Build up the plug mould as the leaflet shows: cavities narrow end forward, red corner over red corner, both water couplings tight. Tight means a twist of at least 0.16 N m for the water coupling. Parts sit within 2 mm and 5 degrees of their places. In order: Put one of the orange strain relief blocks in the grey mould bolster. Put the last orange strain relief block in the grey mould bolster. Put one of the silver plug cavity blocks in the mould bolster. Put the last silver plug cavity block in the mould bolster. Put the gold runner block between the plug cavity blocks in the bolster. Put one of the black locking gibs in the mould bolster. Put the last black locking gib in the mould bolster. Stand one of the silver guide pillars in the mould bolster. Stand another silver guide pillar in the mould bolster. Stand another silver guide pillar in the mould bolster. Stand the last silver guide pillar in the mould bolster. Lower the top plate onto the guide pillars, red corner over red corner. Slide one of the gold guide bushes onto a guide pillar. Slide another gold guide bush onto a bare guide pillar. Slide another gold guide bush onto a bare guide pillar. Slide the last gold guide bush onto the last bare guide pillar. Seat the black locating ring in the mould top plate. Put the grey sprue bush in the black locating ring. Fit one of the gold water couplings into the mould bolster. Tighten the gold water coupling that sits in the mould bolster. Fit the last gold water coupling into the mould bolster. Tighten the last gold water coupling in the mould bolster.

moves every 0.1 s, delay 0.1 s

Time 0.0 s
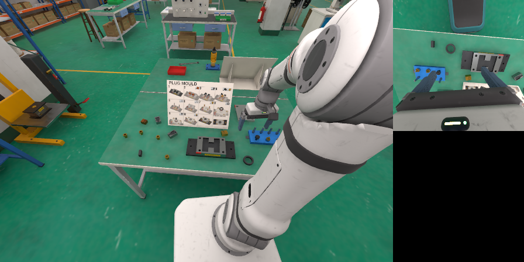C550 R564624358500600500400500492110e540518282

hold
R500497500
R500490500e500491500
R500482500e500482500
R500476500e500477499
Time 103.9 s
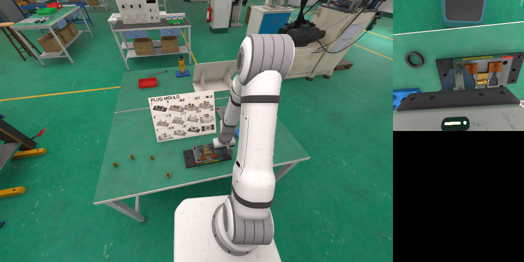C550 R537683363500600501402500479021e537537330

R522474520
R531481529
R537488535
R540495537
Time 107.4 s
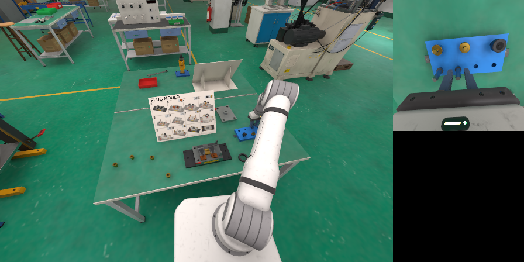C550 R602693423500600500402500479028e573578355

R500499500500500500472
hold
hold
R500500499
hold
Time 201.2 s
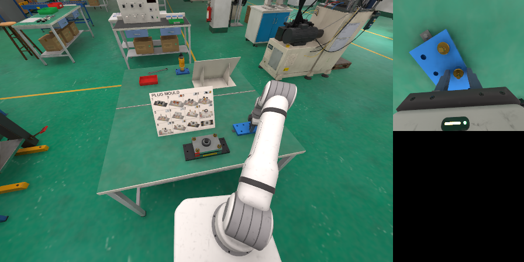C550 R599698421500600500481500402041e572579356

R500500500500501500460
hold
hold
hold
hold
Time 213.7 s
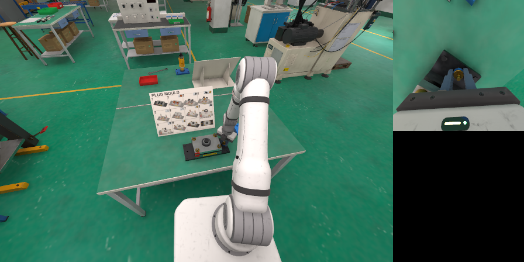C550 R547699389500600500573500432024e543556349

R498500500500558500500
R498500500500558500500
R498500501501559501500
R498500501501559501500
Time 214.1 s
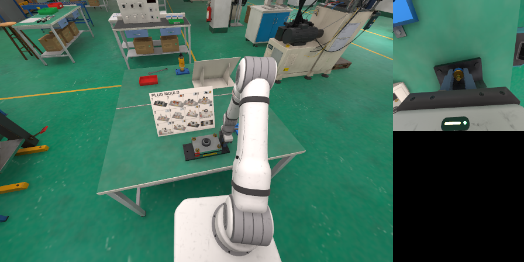C550 R547699389500600500499500400024e543556349

R498500501500558500500
R498500501500558500500
R498500502501559501500
R498500502501559501500
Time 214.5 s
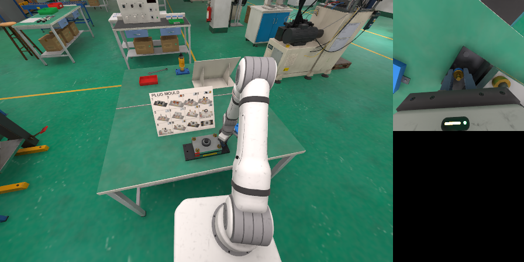C550 R547699389500600499426500433024e543556349

R499500502501558500500
R499500502501558500500
R499500502501559500500
R499500502501559500500
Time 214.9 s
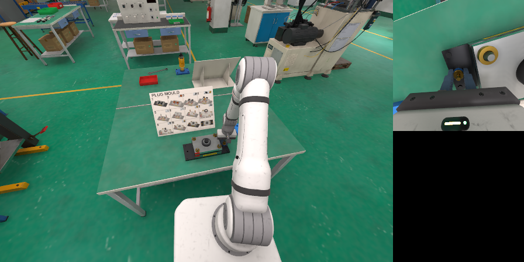C550 R547699388500600499400500510024e543556349

R500500502501558500500
R500500502501558500500
R500500502501559500500
R500500502501559500500
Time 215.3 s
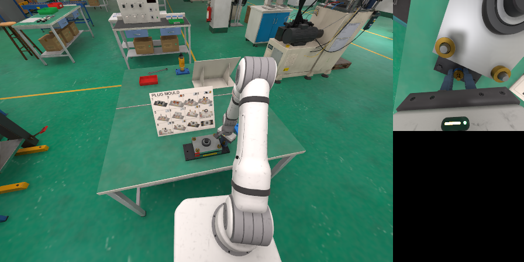C550 R547699389500600499440500580024e543556349

R500500501501559500500
R500500501501558500500
R501500501500558500500
R500500501500558500500
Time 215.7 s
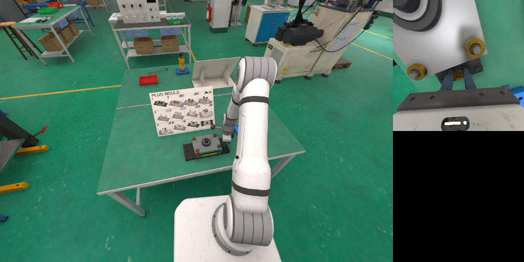C550 R546700389500600500520500598024e543556349

R500500500501558500500
R500501500500558500500
R500501500500558500500
R500501500500545500500
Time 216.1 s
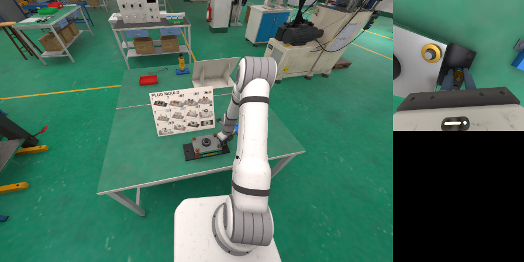C550 R546700389500600500586500551024e543557349

R500500500500523500500
R500500500500507500500
hold
hold
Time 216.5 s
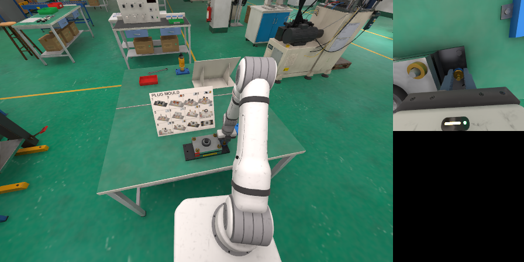C550 R547700389500600500599500513024e543557349

R499500500500500500510
hold
hold
hold
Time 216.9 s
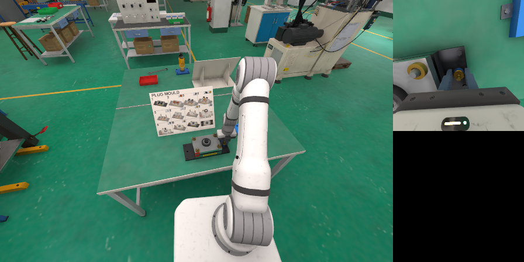C550 R546700389500600500599500512033e543557349

R501500499500487500500
R501500499500465500500
R500500500500449500500
R500500500500443500500
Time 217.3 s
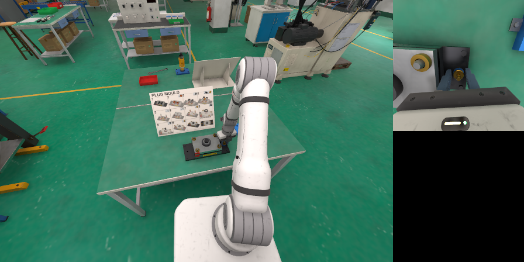C550 R547700389500600500590500543034e543557349

R500500500500442500500
R500499500500442500500
R500499500500443500500
R500500500500443500500
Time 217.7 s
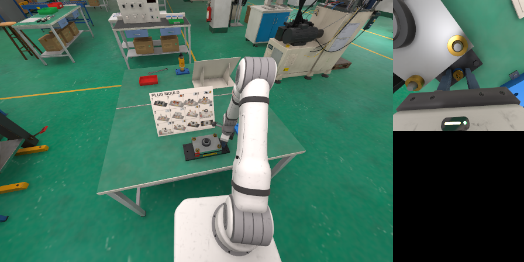C550 R547700389500600500529500596034e543557349

R500500500500442500500
R500500500500442500500
R500499500500442500500
R500499499500442500500
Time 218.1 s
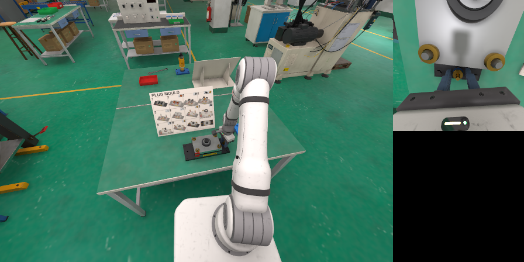C550 R547700389500600500450500586034e543557349

R500500500500442500500
R500500500500443499500
R500500500500443499500
R500499500500442500500
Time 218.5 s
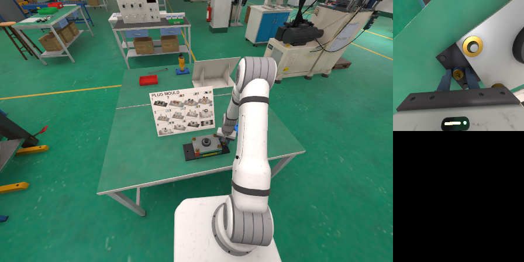C550 R546700389500600500402500521034e543557349

R500499500500442500500
R500500500500442500500
R500500499500442500500
R500500500500442500500
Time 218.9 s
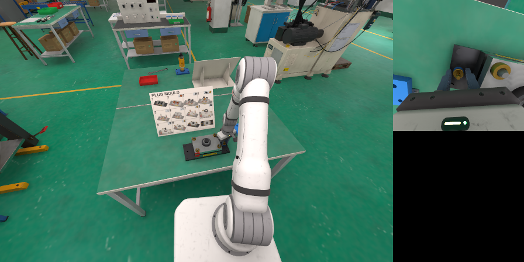C550 R546700389500600500419500442034e543556349

R500499500500442500500
R500500500500442500500
R500500500500443500500
R500500500500443499500
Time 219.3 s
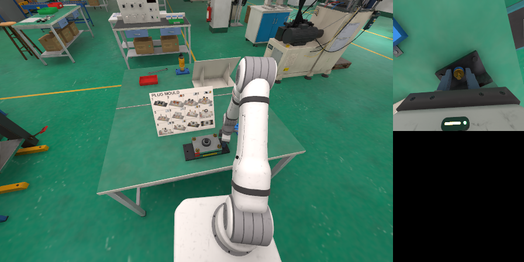C550 R547700389499600500488500401034e543556349

R500499500500442499500
R500499499500442500500
R500500499500442500500
R500500500500442500500
